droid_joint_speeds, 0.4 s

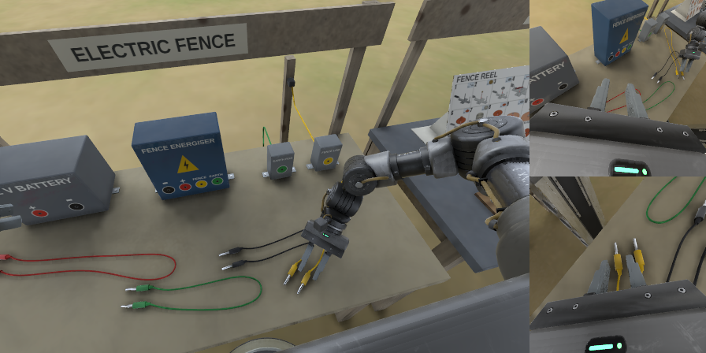R joints 71 44 -114 102 -45 29 -167, 313 -186 31, -53 57 -63, 73 68 0, 30. L joints 13 95 -21 124 -27 16 -102, 459 373 297, 50 -65 -58, -79 -61 0, 30. Torso joints 839. Base. Camera 125 -18 680, 62 -16 -77, -25 -97 0

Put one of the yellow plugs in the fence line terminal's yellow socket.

[-0.02, -0.01, -0.01, -0.01, 0.01, -0.01, -0.01, 0.72, 0.00, 0.00, 0.00, 0.00, 0.00, 0.00, 0.00, 0.73, 0.000, 0.000, 0.000, 0.000]
